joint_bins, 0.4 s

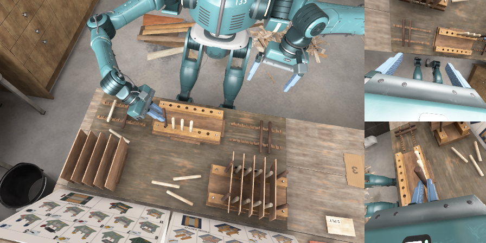R joints 80 44 -74 82 -62 71 125, 540 -128 143, 2 71 -71, 100 -4 -1, 11. L joints 127 53 -96 110 -66 92 -123, 412 195 287, 17 -13 -98, -4 -99 13, 110. Torso joints 362. Base. Camera 893 35 874, -43 -11 -90, -24 97 0

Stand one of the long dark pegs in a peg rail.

123 131 127 132 125 122 124 0 128 128 128 128 128 128 128 255 128 128 128 128
